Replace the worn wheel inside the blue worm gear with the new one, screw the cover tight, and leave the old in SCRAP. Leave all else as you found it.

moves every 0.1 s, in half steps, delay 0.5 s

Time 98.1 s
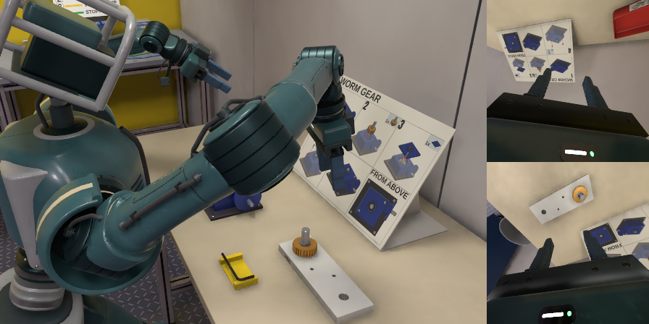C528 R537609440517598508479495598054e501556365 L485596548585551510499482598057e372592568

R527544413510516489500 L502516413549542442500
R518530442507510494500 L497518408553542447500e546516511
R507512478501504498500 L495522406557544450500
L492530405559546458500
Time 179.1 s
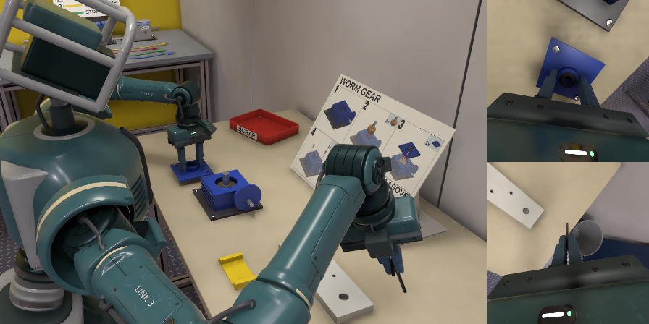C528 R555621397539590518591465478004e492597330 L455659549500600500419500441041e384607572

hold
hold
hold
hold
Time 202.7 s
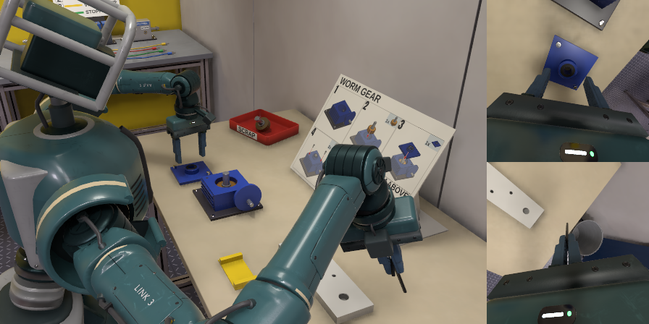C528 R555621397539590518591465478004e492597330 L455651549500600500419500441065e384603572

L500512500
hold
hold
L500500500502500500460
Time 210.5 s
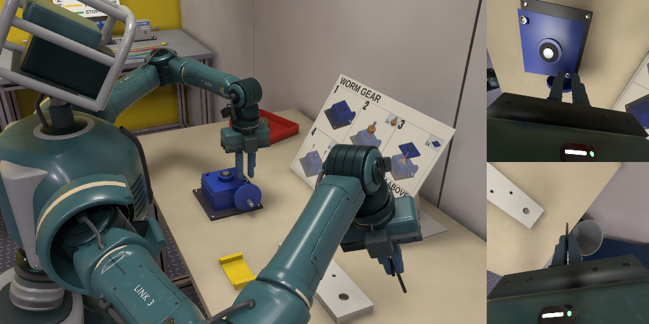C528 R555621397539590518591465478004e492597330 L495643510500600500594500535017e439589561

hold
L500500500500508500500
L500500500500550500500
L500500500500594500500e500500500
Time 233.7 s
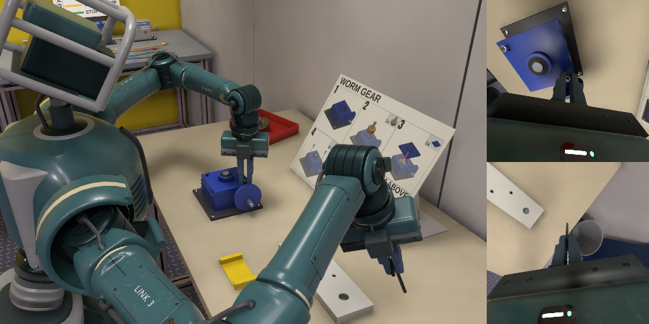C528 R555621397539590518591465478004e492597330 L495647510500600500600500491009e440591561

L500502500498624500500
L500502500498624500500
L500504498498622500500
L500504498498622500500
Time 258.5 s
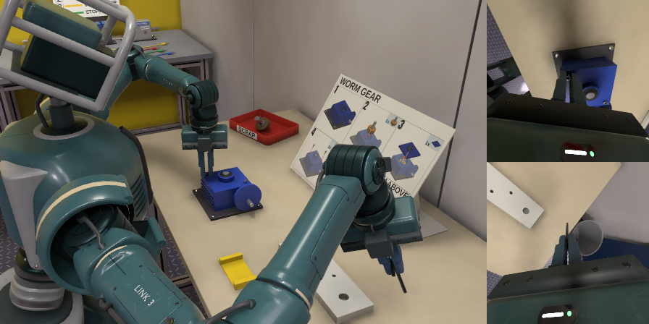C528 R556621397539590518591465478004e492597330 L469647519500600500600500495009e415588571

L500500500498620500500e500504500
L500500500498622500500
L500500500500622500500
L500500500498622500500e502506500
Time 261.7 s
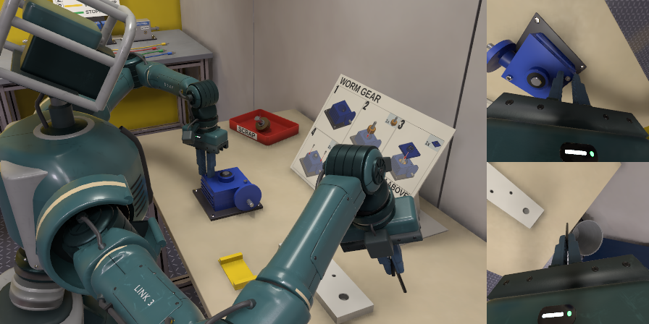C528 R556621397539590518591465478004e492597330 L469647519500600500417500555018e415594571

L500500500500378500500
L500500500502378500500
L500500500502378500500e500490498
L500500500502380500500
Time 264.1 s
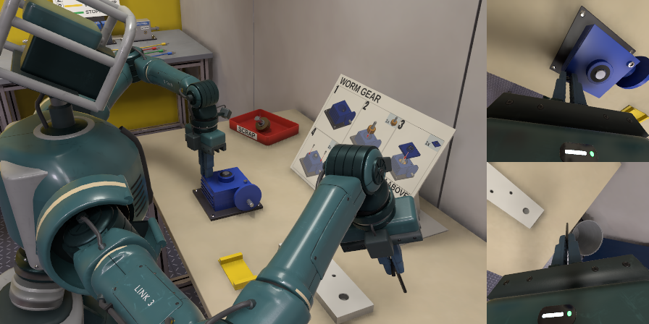C528 R556621397539590518591465478004e492597330 L469647519500600500558500419009e415590571

L500500500498622500500
L500500500500622500500e500500500
L500500500500622500500
L500500500498622500500
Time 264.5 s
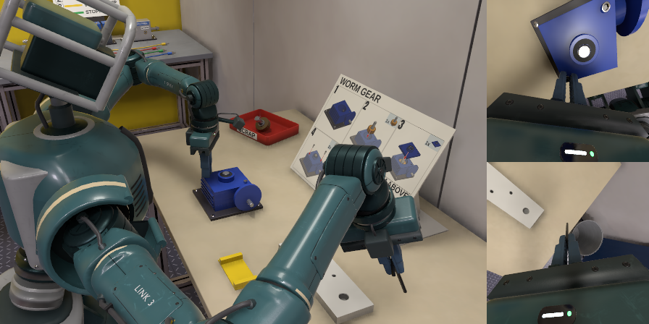C528 R556621397539590518591465478004e492597330 L469647519500600500473500404009e415592571

L500500500499622502500
L500500500500622502500e502504501
L500502500500624500500
L500502498498624500500
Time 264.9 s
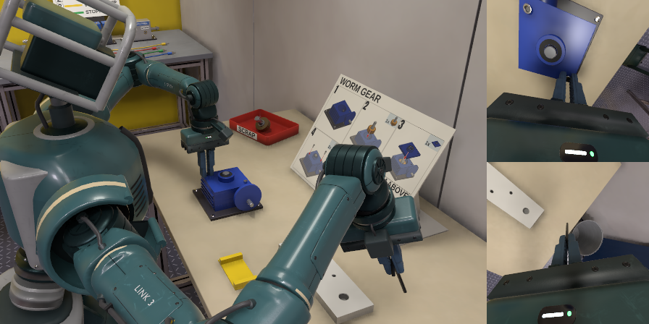C528 R556621397539590518591465478004e492597330 L469647519500600500408500461009e415593571

L500502498498620500500e500504500
L500502498498622500500
L500502500498622500500
L500502500499616502500
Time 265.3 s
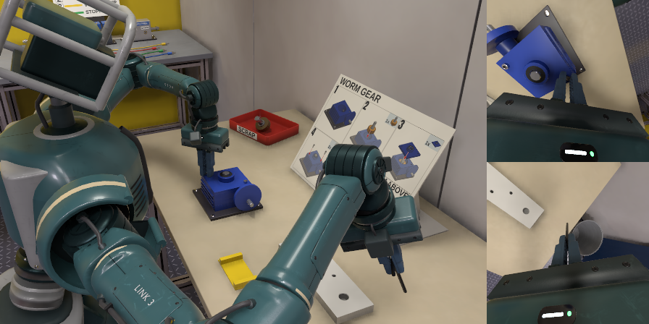C528 R556621397539590518591465478004e492597330 L470647519500600500412500548009e415594571

L500502500500574500500
hold
L500502500500504500500
hold
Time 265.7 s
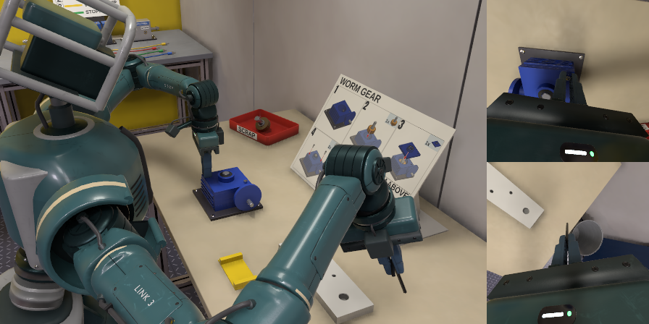C528 R556621397539590518591465478004e492597330 L470647519500600500482500598009e415595572

L500502500500500500510
L500502500500500500508
hold
hold
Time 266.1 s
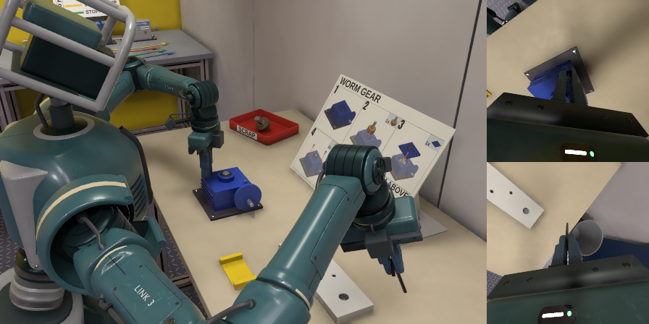C528 R556621397539590518591465478004e492597330 L470647519500600500526500597009e416597572

hold
hold
hold
hold
R478500543492484502500 L500478500e500482498
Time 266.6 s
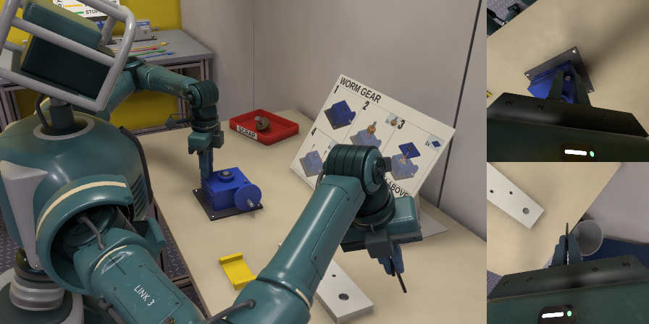C528 R556621397539590518591465478004e492597330 L470647519500600500526500597019e416597572

R454500588482466503500 L500456500500492500500
R443498609476458502500 L500448508501454496500
R444498605478458504500 L501456520502412491500
R444498603481458505500e552458573 L501470545501394489500
R444498605483458506500 L499484570501390487500
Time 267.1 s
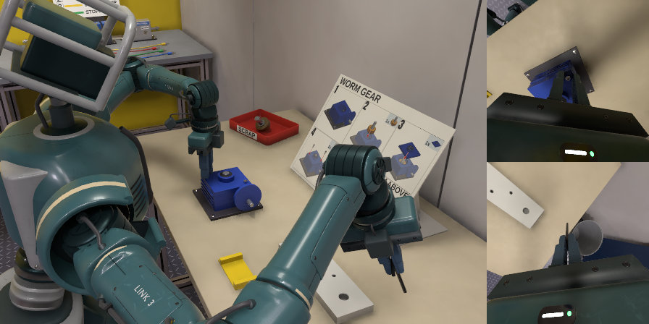C528 R556621397539590518591465478004e492597330 L470647519500600500526500597017e416597572

R445498607483458506500 L499494585498388486500
R444500605483458506500 L500494587496390485500e433508505
R444498605485456506500 L500496589494390483500e435510502
R444498603485456506500 L498496587491392482500e442512498
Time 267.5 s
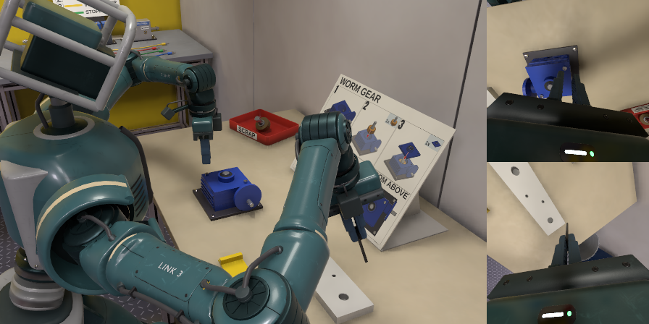C528 R544621420532594514593466513004e503591341 L470637522504600501483499599017e413592572

R446498605487456505500 L498496587489392482500
R446500605487456507500 L498496587487392483500
R444498605490456509500 L500496589485392481500
R444498605489456507500e494486613 L500496589484392479500
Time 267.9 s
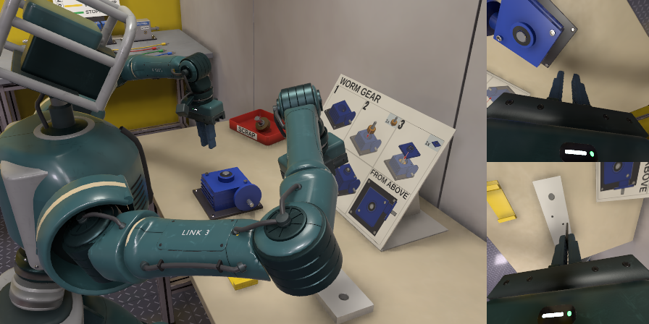C528 R532621443524597510585474546004e514582361 L470635540512599505417507555017e400594573

R444498605489456507500e484488616 L498496589482392478500
R446498605492456508500e478496615 L496496582480400478500
R445498607492456510500 L499498552488436486500
R446498605494456510500 L500500516497478495500
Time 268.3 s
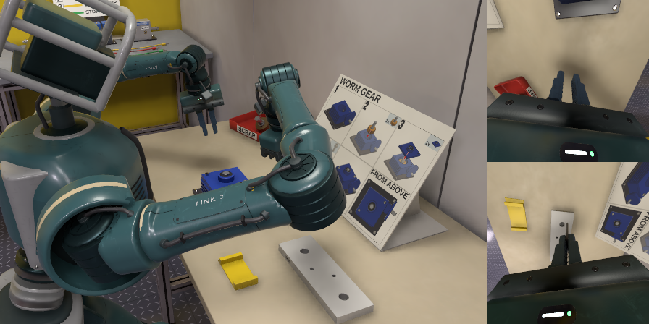C528 R520620466516599506567485573004e518578385 L469634559519598508405521477017e389597573

R447500600494454510500
R453504591496458509500 L500500500
R468520562497474505500
R487534528500490502500
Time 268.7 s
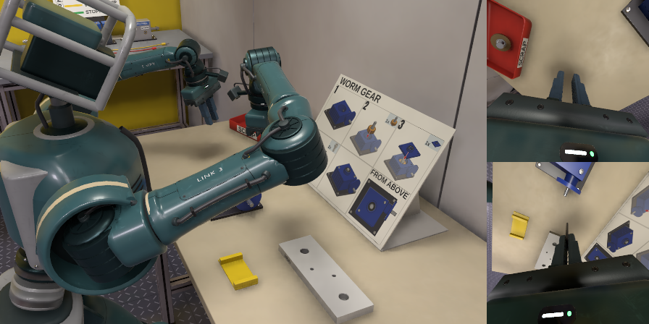C528 R509620488508600503540494591004e516576410 L469633577527596511450524417017e382599572

R500526506
hold
hold
hold
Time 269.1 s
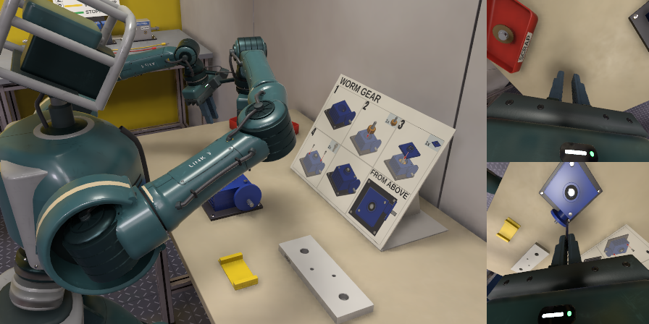C528 R499620507500600500513500599004e506578433 L469633578527595512453524415017e382600572

R502500500
hold
hold
hold
R498504499500520500500
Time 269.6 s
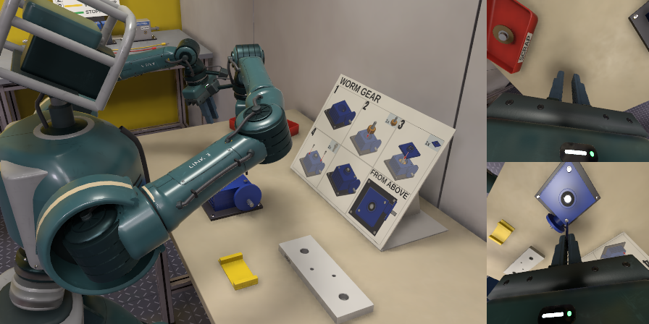C528 R497625510500600500508500600004e505581437 L469633578527595512453524415017e382600572

R495510497500538500500
R493512498500546498500
R495512497500542500500
R495506497500526500500
hold
R502504500
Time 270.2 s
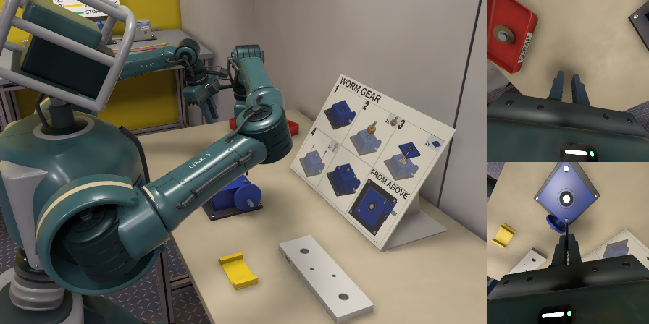C528 R497625510500600500518500598004e505581437 L469633578527595512453524415017e382600572

R502508500
R504510499
R502508500
R502508500
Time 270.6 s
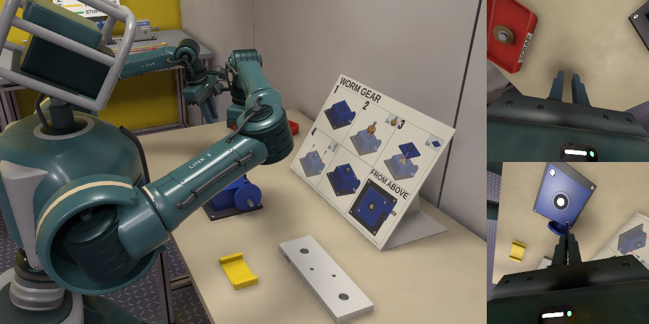C528 R496627510500600500541500591004e505581436 L469633578527595512453524415017e382600572

R500510500
hold
R498510500500504500500
R498510500500518500500
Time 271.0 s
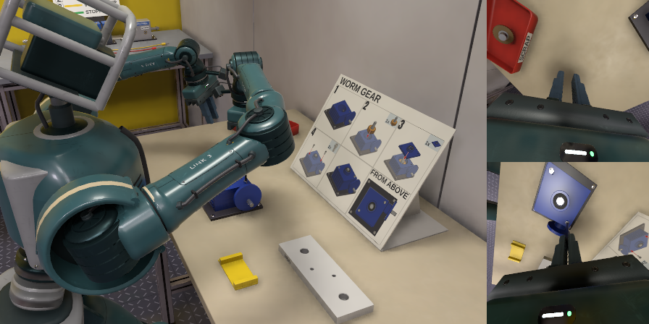C528 R496629509500600500541500591004e506581436 L469633578527595512453524415017e382600572

R496510499500536500500
R496510499500544500500
R500506498500546500500
R500506498500548500500
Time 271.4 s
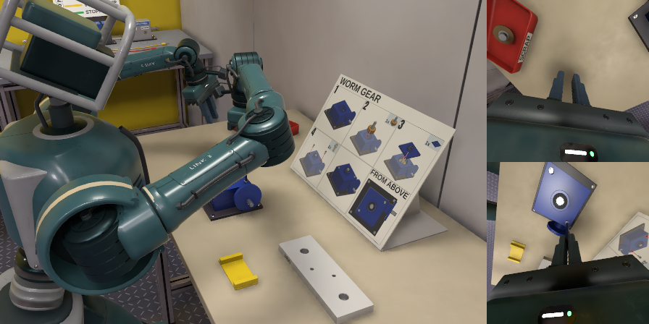C528 R496629509500600500541500591004e506582436 L469633578527595512453524415017e382600572

R500506500500548500500
R498506500500548500500
R498506500500546500500
R498506500500532500500
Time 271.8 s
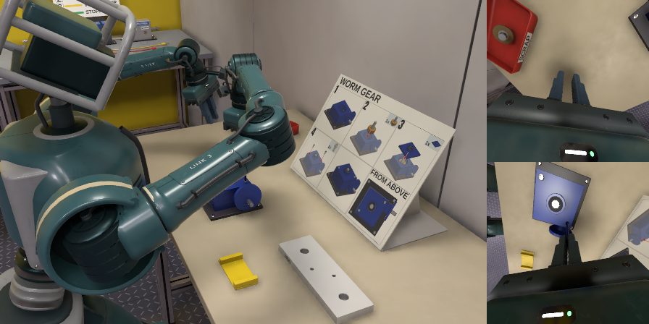C528 R496630509500600500562500578005e506581435 L469633578527595512453524415017e382600572

R500506500
hold
hold
R500506502500478500500
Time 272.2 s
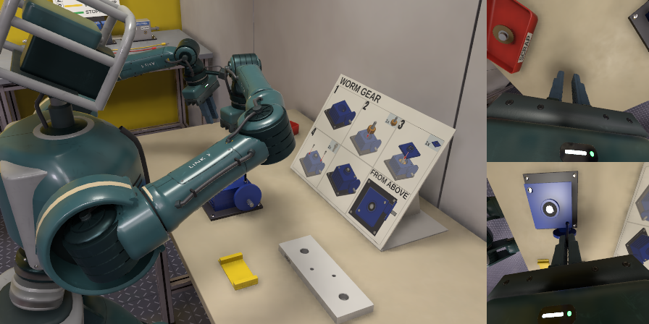C528 R496630509500600500585500553005e506580435 L469633578527595512453524415017e382600572

R502506501500458500500
R500506502500466500500
R500502500
R500494500
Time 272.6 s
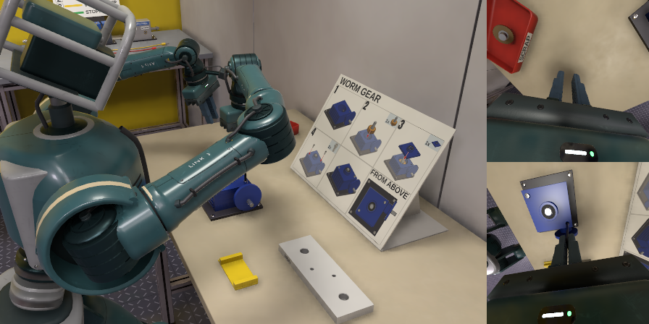C528 R495630509500600500589500546005e506580435 L469633578527595512453524415017e382600572

R498482500
R496458501
R487442505
R453456518
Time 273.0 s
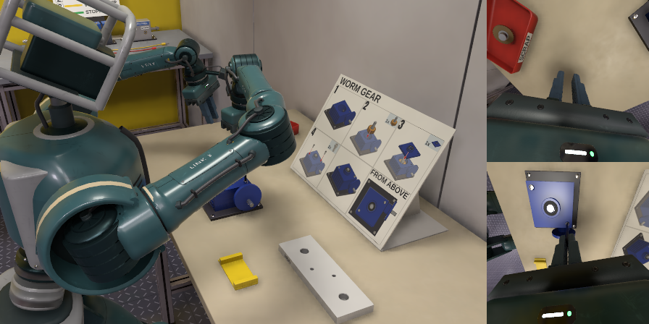C528 R496630509500600500578500563005e506581435 L469633578527595512453524415017e382600572

R417482530e457478540
R398500537498498499500
R401506534
R436522523
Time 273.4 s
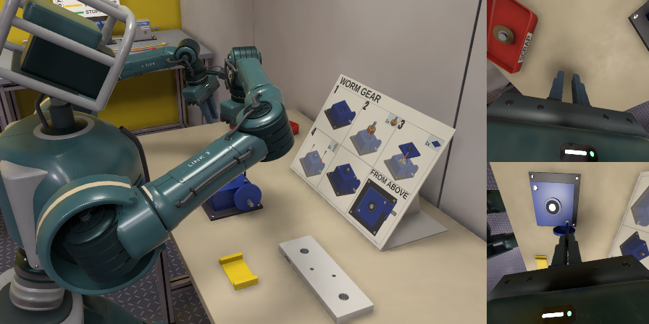C528 R495624509500600500578500563004e505579435 L469633578527595512453524415017e382600572

R471536509
R495528503
hold
R500500500
